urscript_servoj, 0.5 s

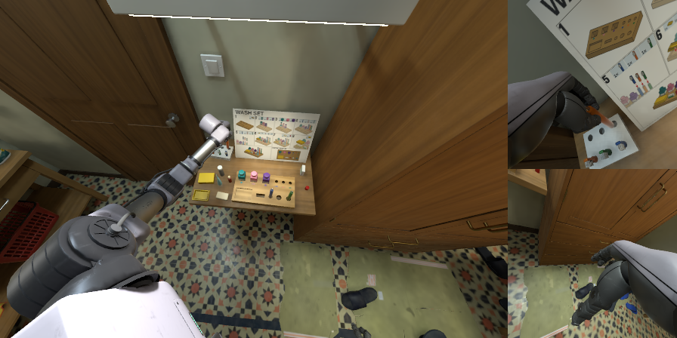R joints -41 21 129 6 -50 17, 270 -330 83, 0 0 -100, 100 0 0, 96, tips 15 -12 123, 26 105 124, 5 106 125, -16 106 122, -40 102 103. L joints 18 35 72 16 -59 28, 539 596 132, 0 0 -100, -83 -56 0, 9, tips 15 -35 124, 21 -58 126, 5 -58 125, -11 -40 61, -27 -38 56. Torso joints 539. Base. Head 45 60. Camera 207 47 856, 35 36 -87, 71 -70 0
servoj([-0.7198, 0.3648, 2.2466, 0.0963, -0.8694, 0.2968]) # right
rq_move(0) # right
set_thumb([0.015, -0.012, 0.123]) # right
set_index([0.026, 0.105, 0.124]) # right
set_middle([0.005, 0.106, 0.125]) # right
set_ring([-0.016, 0.106, 0.122]) # right
set_little([-0.040, 0.102, 0.103]) # right
servoj([0.3066, 0.6075, 1.2550, 0.2842, -1.0291, 0.4917]) # left
rq_move(232) # left
set_thumb([0.015, -0.035, 0.124]) # left
set_index([0.021, -0.058, 0.126]) # left
set_middle([0.005, -0.058, 0.125]) # left
set_ring([-0.011, -0.040, 0.061]) # left
set_little([-0.027, -0.038, 0.056]) # left
set_torso([0.539])
set_base([0.000, 0.000, 0.0000])
set_head([0.7900, 1.0455])

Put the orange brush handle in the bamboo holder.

servoj([0.3176, 0.7120, 1.4526, 0.3700, -1.2348, 0.5332]) # left
rq_move(255) # left
set_thumb([0.017, -0.049, 0.119]) # left
set_index([0.020, -0.049, 0.123]) # left
set_middle([0.005, -0.052, 0.122]) # left
set_ring([-0.011, -0.042, 0.056]) # left
set_little([-0.027, -0.039, 0.052]) # left
